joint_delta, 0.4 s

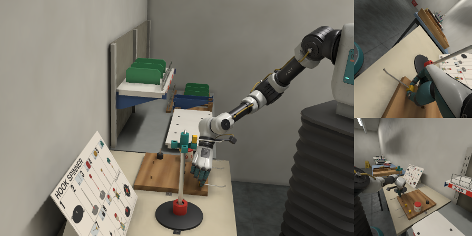R joints -19 42 97 66 -45 -57, 326 -390 21, 11 -10 -99, 69 72 0, 4, tips 15 32 124, 16 59 126, 7 43 72, -10 40 64, -21 39 58. Torso joints 449. Base. Camera 1223 509 764, -60 -72 -35, -78 62 6

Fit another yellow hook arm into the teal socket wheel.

R477555568488497598496t501514495i502485495m500500495r500500496l500500497 B500500500
